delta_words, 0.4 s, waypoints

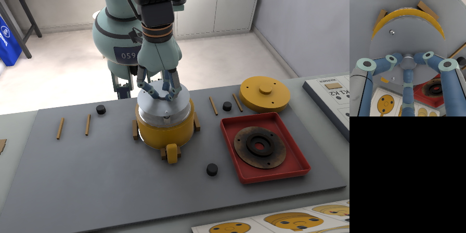R -39 367 412, 0 100 0, 97 0 23, 22, tips 0 -18 147, 16 10 146, -16 11 146. Base. Camera 518, -2 74 67, 100 2 0

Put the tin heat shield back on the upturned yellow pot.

R down 10 tipaway 0 close 15t500513494i484491491m515492492 B500500500
